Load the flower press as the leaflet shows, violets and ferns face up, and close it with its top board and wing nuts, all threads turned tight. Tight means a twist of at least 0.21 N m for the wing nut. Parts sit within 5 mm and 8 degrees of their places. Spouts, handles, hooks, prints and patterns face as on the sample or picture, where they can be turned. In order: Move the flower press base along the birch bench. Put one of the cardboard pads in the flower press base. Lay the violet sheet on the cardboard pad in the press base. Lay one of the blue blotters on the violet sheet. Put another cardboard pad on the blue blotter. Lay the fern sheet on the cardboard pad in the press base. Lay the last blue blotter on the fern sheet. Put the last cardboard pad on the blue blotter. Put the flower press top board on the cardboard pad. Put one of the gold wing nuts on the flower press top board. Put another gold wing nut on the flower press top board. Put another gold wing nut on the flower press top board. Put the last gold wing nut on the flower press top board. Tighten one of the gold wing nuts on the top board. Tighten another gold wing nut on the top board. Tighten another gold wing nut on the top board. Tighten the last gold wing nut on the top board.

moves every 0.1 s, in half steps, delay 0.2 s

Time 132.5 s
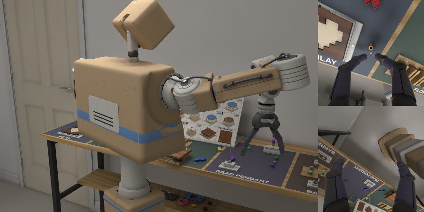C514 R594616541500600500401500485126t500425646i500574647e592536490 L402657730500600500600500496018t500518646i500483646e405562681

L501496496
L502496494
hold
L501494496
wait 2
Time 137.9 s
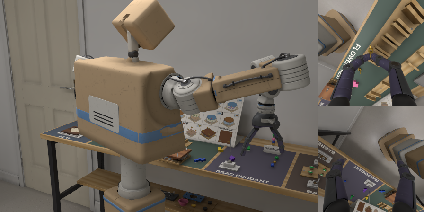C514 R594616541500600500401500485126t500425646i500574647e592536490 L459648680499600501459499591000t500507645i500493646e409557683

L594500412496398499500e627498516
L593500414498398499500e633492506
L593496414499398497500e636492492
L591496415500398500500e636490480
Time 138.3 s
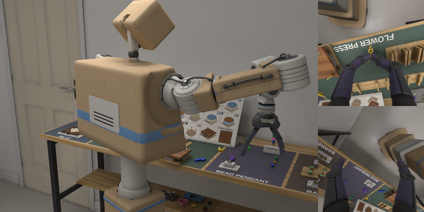C514 R594616541500600500401500485126t500425646i500574647e592536490 L480649663499600501409499541000t500507645i500493646e435556686

Re502500501 L587496418498402499500e626492467
L571500431498418499500e600502468
L557498447499436497500
L532498467501460498500
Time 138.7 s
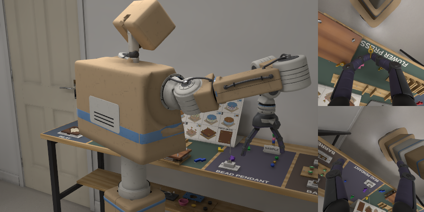C514 R594616541500600500401500485126t500425646i500574647e592536490 L495648649499600500401499485000t500507645i500493646e461555680

L515498484501480498500
L504498495498492499500
hold
hold
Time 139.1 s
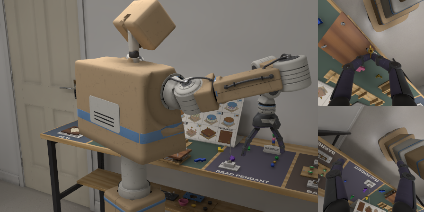C514 R594616541500600500401500485126t500425646i500574647e592536490 L501649644499600500406500466000t500507645i500493646e467556677

L496498500501500498500
hold
hold
hold
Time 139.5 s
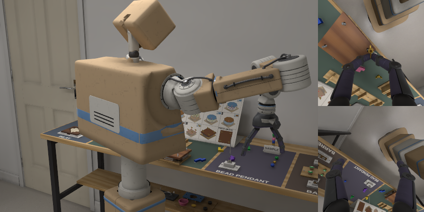C514 R594616541500600500401500485126t500425646i500574647e592536490 L500649644500600500406500466000t500507645i500493646e467556678

hold
L496498500
L495498502
hold
L496498500
hold
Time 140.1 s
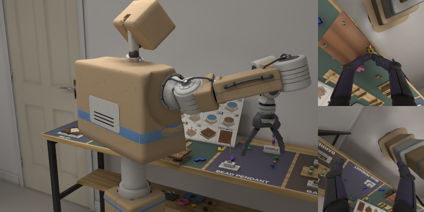C514 R594616541500600500401500485126t500425646i500574647e592536490 L500649644500600500406500466000t500507645i500493646e466556678

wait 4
L502500505
L507502509
L507504509
L503506508
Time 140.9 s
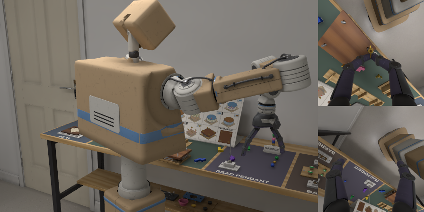C514 R594616541500600500401500485126t500425646i500574647e592536490 L501649645500600500406500466000t500507645i500493646e466556678

L500506504
L499504502
L498504499
L498504499
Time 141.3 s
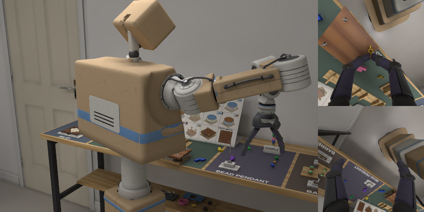C514 R594616541500600500401500485126t500425646i500574647e592536490 L502651646500600500406500466000t500507645i500493646e466557678

L498502499
hold
hold
L496500500
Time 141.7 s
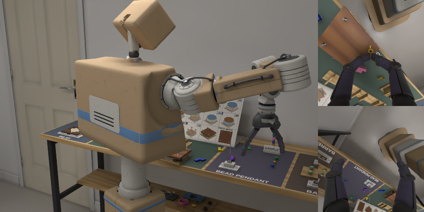C514 R594616541500600500401500485126t500425646i500574647e592536490 L502652646500600500406500466000t500507645i500493646e467558678

L496504500
L497506501
L498504499
hold
hold
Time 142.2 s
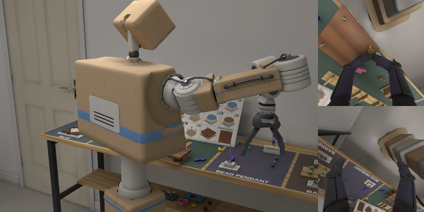C514 R594616541500600500401500485126t500425646i500574647e592536490 L502653646500600500406500466000t500507645i500493646e467559678

hold
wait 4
L504496500500548500500
L509496499500596500500e514486492
Re500498504 L511498498500616500500e519480490
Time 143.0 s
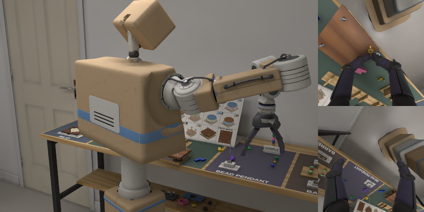C514 R594616541500600500401500485126t500425646i500574647e592536490 L502653646500600500403500477000t500507645i500493646e467559677

L511498498500616500500
L508496495500618500500
L507496492501618498500
L506498490501620498500e517482489
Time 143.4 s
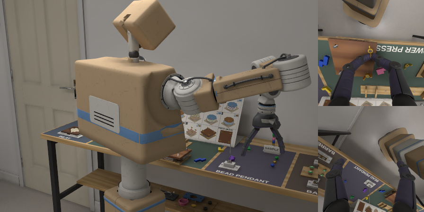C514 R594616541500600500401500485126t500425646i500574647e592536490 L505653646500600500418500557000t500507645i500493646e470555675

L503498486500618500500e520478486
L501496485500618500500
L497498486500618500500
L494498487500620500500
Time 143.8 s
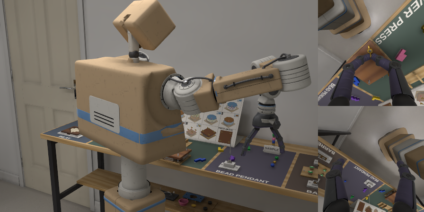C514 R594616541500600500401500485126t500425646i500574647e592536490 L507653643500600500501500600000t500507645i500493646e474552673

L492496488500620500500
L489498489500620500500e510482491
L486498491500620500500e507486494
L485498494500620500500e500498500
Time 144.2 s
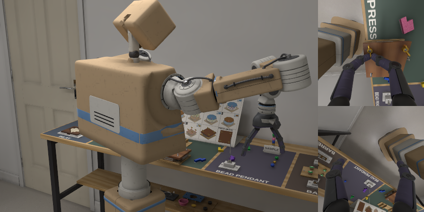C514 R594616541500600500401500485126t500425646i500574647e592536490 L506653641500600500569500572000t500507645i500493646e476549671

L484498496501616498500
L483498500501618498500e494504504
L484496502500620500500e491506507
L485498505500618500500e491498507
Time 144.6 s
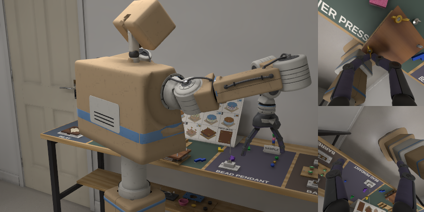C514 R594616541500600500401500485126t500425646i500574647e592536490 L503653640500600500600500494000t500507645i500493646e476548671

L487498506500620500500e491502507
L488496508500620500500e488500510
L489498511500620500500e488502508
L493498512500620500500e488502510
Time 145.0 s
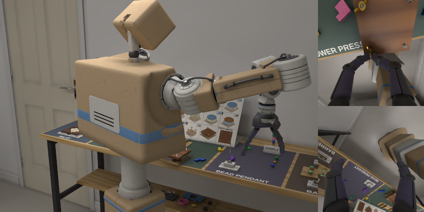C514 R594616541500600500401500485126t500425646i500574647e592536490 L500653642500600500552500414000t500507645i500493646e474549673

L495498513500618500500e491498507
L499498513498618499500
L502498511500610500500
L502498507501570498500
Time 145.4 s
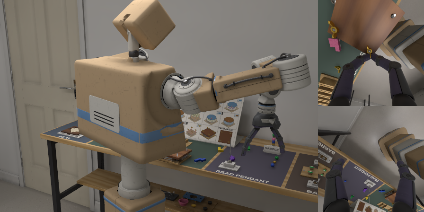C514 R594616541500600500401500485126t500425646i500574647e592536490 L500653644499600500479500402000t500507645i500493646e472548674

L499498502500528500500
hold
hold
Lt500491496i500513494
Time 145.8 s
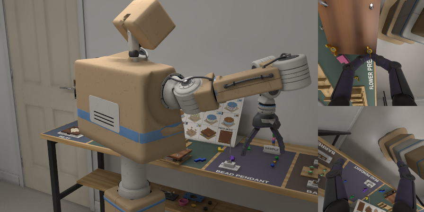C514 R594616541500600500401500485126t500425646i500574647e592536490 L500653645499600500450500413000t500508645i500492646e472547674

Lt500497498i500504498
Lt500501500i500499500
Lt500503500i500497500
Lt500505500i500496500
Lt500509500i500492500
Lt500507500
hold
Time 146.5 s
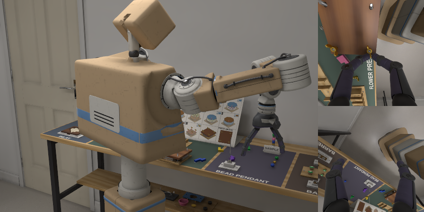C514 R594616541500600500401500485126t500425646i500574647e592536490 L500653645499600500450500413009t500514645i500488646e472547674

Li500498500
L498492499
L498486499
L496466500500496500500
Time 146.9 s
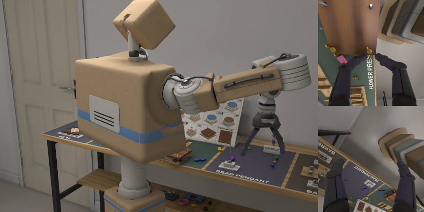C514 R594616541500600500401500485126t500425646i500574647e592536490 L500653645499600500450500413018t500518645i500483646e472547674

L494450504500486500500
L492452510500466500500
L489468517500444500500
L486484525500420500500
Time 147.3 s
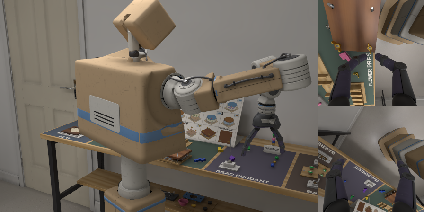C514 R594616541500600500401500485126t500425646i500574647e592536490 L500646645500600500457500410018t500518645i500483646e469541675

L482494530500400500500e468500518
L479498533500388500500
L479498533500384500500
L481498533500382500500
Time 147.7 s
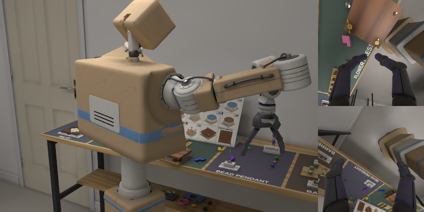C514 R594616541500600500401500485126t500425646i500574647e592536490 L497643652500600500527500404018t500518645i500483646e462541678

L481498533500386500500
L481498533502386501500
L481498533502384501500e470506512
L479498533500382500500e471504508
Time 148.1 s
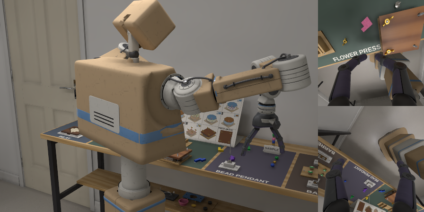C514 R594616541500600500401500485126t500425646i500574647e592536490 L493643659500600499589500455018t500518645i500483646e454544682

L479498533500382500500
L481498533500382500500
L481498533502382501500
L481498531502384501500
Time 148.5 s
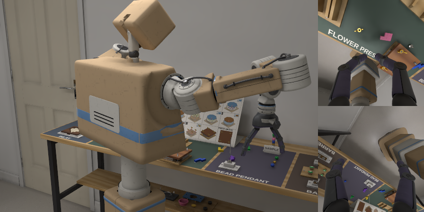C514 R594616541500600500401500485126t500425646i500574647e592536490 L489643666500600499593500538018t500518645i500483646e447546684

L481500531500386500500e477508504
L481512531500386500500
L482528530500392500500
L484550526500408500500
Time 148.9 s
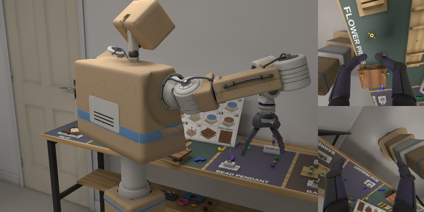C514 R594616541500600500401500485126t500425646i500574647e592536490 L486644673500600500533500594018t500518645i500483646e441548685

L486562520500426500500
L491550512500456500500
L496530505502478501500
L498512499503492499500
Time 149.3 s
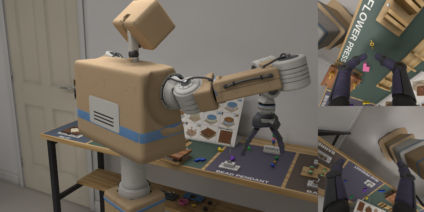C514 R594616541500600500401500485126t500425646i500574647e592536490 L483655677500600500483500598018t500518645i500483646e439556686

hold
hold
L498496499
hold
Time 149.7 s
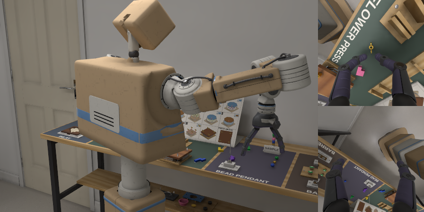C514 R594616541500600500401500485126t500425646i500574647e592536490 L483657677500600500477500597018t500518645i500483646e439558686

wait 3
L497506501
L497514503
L497520501
L498522499
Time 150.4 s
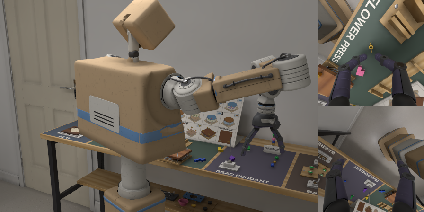C514 R594616541500600500401500485126t500425646i500574647e592536490 L483659678500600500477500597018t500518645i500483646e439558686

L499520497
L498518499
L498510499500500500500
hold
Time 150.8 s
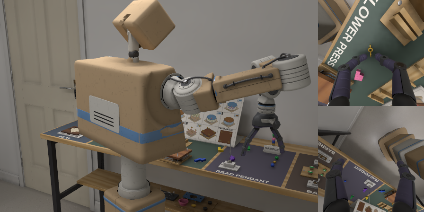C514 R594616541500600500401500485126t500425646i500574647e592536490 L483663678500600500477500597018t500518645i500483646e440561686

hold
L498496499
Lt500496500i500504500
hold
Li500504500
Lt500496500i500505500
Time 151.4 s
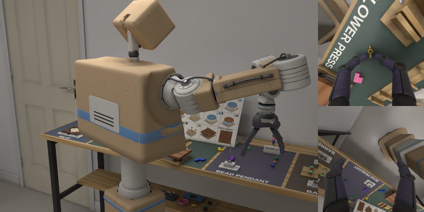C514 R594616541500600500401500485126t500425646i500574647e592536490 L483664678500600500477500597014t500516645i500485646e440562686

hold
Lt500496500i500505500
Lt500496500i500505500
Lt500496501i500505500
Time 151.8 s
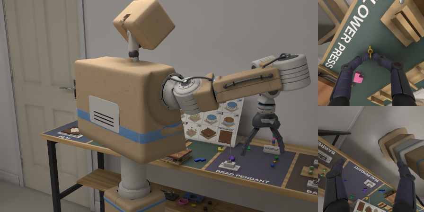C514 R594616541500600500401500485126t500425646i500574647e592536490 L483664678500600500477500597005t500511645i500490646e440562686

Lt500500501i500501500
Lt500496498i500507496
Lt500491495i500515492
Lt500488493i500519490
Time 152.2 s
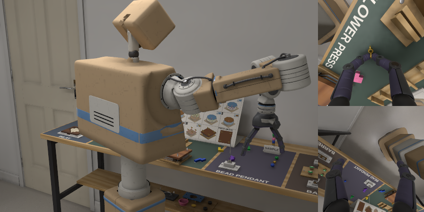C514 R594616541500600500401500485126t500425646i500574647e592536490 L483664678500600500477500597000t500509646i500492647e440562686

Li500517491
Li500518491
Lt500489495
hold
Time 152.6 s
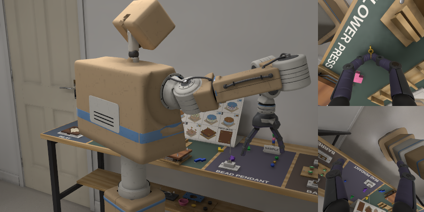C514 R594616541500600500401500485126t500425646i500574647e592536490 L483664678500600500477500597000t500508645i500493646e440562686

hold
L499490497e506490500
L501478496500496500500
L510450491500484500500
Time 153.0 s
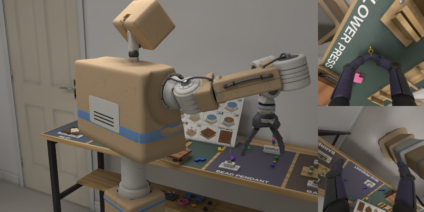C514 R594616541500600500401500485126t500425646i500574647e592536490 L483664678500600500477500597000t500508645i500494646e441561686

L524426483500468500500
L546416470500442500500
L565422459499418502500
L581446450499398502500e584474481
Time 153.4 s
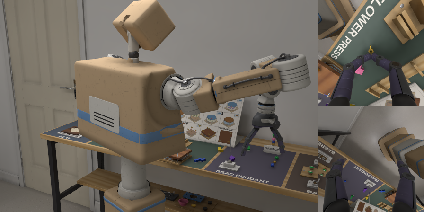C514 R594616541500600500401500485126t500425646i500574647e592536490 L487653676500600501461500592000t500508645i500494646e443555685

L587474448500388500500e594480472
L590488445500384500500e597492464
L590496445500382500500e596498457
L587498446498386499500e590504449
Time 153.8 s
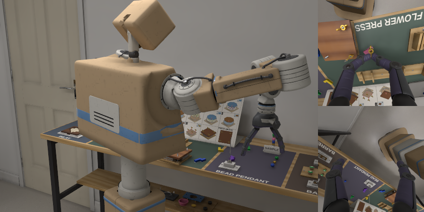C514 R594616541500600500401500485126t500425646i500574647e592536490 L507644664500600501405499532000t500508645i500494646e462551680

L582500448501390498500e584502444
L571506454501404498500e569514449
L554514465501426498500e553522458
L531520480501452498500
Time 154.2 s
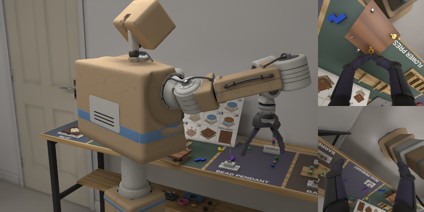C514 R594616541500600500401500485126t500425646i500574647e592536490 L525644654499600500410499457000t500508645i500494646e479552669

L514522491501476498500
L501514496501492498500
L498502499
hold
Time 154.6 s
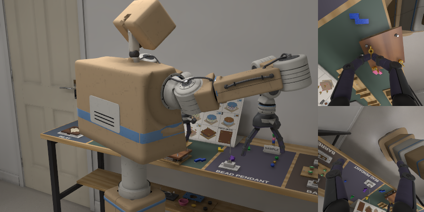C514 R594616541500600500401500485126t500425646i500574647e592536490 L530649651499600500422500437000t500508645i500494646e484556665

hold
hold
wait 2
L505500504
L512502507
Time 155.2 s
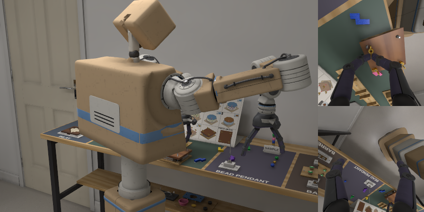C514 R594616541500600500401500485126t500425646i500574647e592536490 L530649651500600501422500437000t500508645i500494646e484556665

L511504504
L507504503t500488494i500517492
L501506503
L497506501
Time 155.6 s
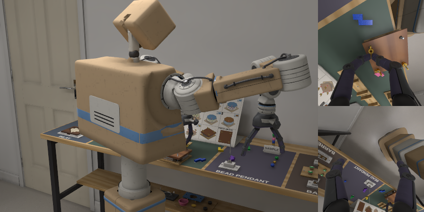C514 R594616541500600500401500485126t500425646i500574647e592536490 L532650652500600500422500437000t500508645i500494646e486557663

L496504500
L496504500
hold
hold
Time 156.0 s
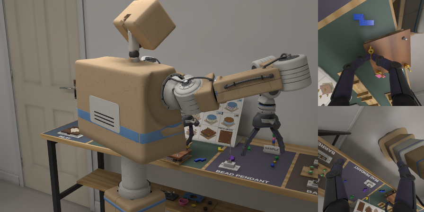C514 R594616541500600500401500485126t500425646i500574647e592536490 L533651652500600500422500437000t500508645i500494646e486558663

hold
L498500499
L498502499
L496504499
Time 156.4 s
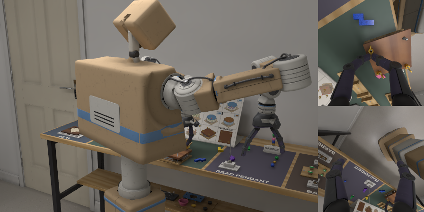C514 R594616541500600500401500485126t500425646i500574647e592536490 L533652652500600501422500437000t500508645i500494646e486558663

L496504500
hold
hold
hold
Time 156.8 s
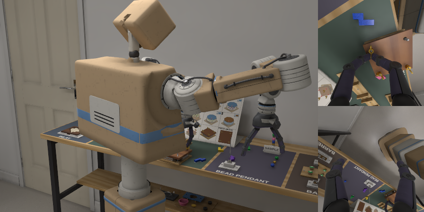C514 R594616541500600500401500485126t500425646i500574647e592536490 L533653652500600501422500438000t500508645i500494646e486559663

L502498501498546499500
L507498503498594499500
L510498502500618500500e519476477
L511498500500620500500e522476476
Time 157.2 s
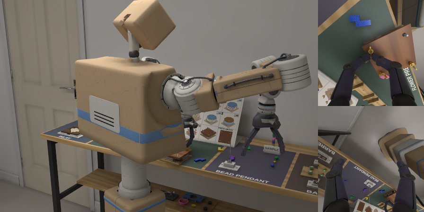C514 R594616541500600500401500485126t500425646i500574647e592536490 L533653652500600500406500465000t500508645i500494646e487558662

L510498497500620500500e520476476
L508498495501618498500e513490483
L505498491501620498500e509500488
L504498491500620500500e511502489
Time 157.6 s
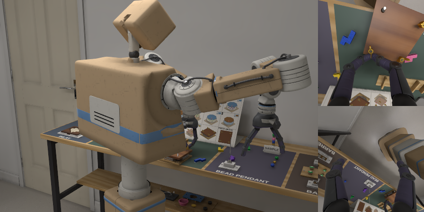C514 R594616541500600500401500485126t500425646i500574647e592536490 L536653652500600500413500549000t500508645i500494646e490553658

L500498489500618500500e509498488
L499498487500620500500e507504492
L494498487500620500500e505502493
L492498488500618500500e503502497
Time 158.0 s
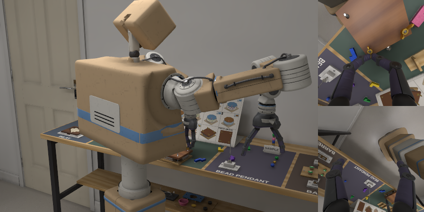C514 R594616541500600500401500485126t500425646i500574647e592536490 L538653650500600500481500598000t500508645i500494646e491552656

L489498489500620500500e503498497
L488498491500620500500e501502496
L486498492500620500500e501498498
L485498494500618500500e500496500
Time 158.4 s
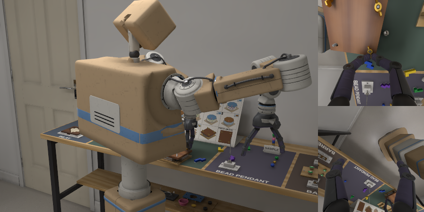C514 R594616541500600500401500485126t500425646i500574647e592536490 L537653647500600500570500571000t500508645i500494646e491552656

L484498496501618498500e497498501
L483498500501618498500e495498507
L484498502500620500500e496504505
L485498505500618500500e495506507
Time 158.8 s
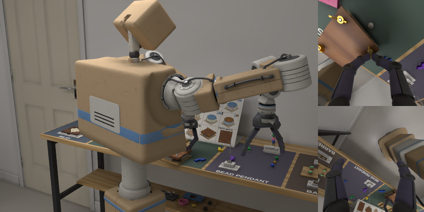C514 R594616541500600500401500485126t500425646i500574647e592536490 L534653646500600500600500493000t500508645i500494646e490551657

L485498505500618500500e496502505
L488498508501618498500e497500503
L489498511500622500500e495504507
L493498512500620500500e499500504
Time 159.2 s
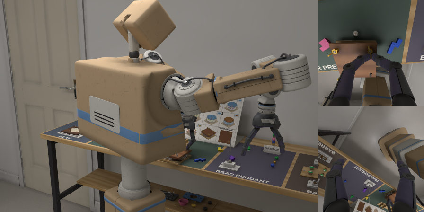C514 R594616541500600500401500485126t500425646i500574647e592536490 L532653647500600500568500427000t500508645i500494646e489551659

L495498513500618500500e500498500
L499498513501612498500e505488493
L499498508500574500500
hold
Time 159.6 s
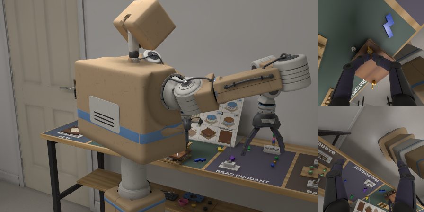C514 R594616541500600500401500485126t500425646i500574647e592536490 L531653650500600501484500401000t500508645i500494646e488550660

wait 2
Lt500491496i500513495
Lt500497499i500504499
Lt500501500i500499500
Lt500503500i500497500
Lt500505499i500495499
